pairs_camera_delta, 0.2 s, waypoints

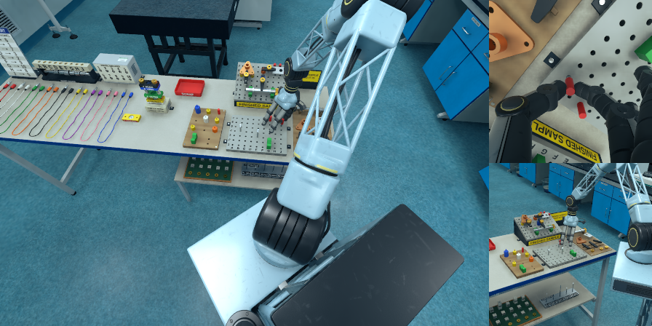R 196 -224 1093, -5 57 82, -83 44 -35, 7, tips 0 -17 175, 30 97 176, 0 14 178, -30 97 176. Camera 875, 0 -53 -85

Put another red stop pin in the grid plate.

position x=-1 y=+3 z=+5 grip=-7 thumb thumb_x=+0 thumb_y=+17 thumb_z=-8 index index_x=+0 index_y=+0 index_z=+0 middle middle_x=+0 middle_y=-27 middle_z=-14 ring ring_x=+0 ring_y=+0 ring_z=+0
